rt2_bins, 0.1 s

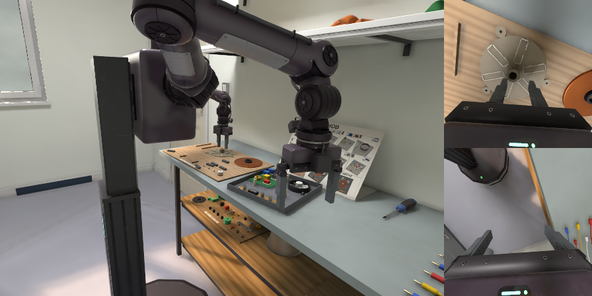R 202 -519 213, 0 -1 -100, 97 -25 0, 110. L 538 426 60, 0 0 -100, 38 -92 0, 44. Base. Camera -210 -864 466, 48 83 -27, 87 -49 2

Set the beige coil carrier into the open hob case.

0 128 128 128 128 128 128 0 129 132 128 127 129 130 154 128 128 128
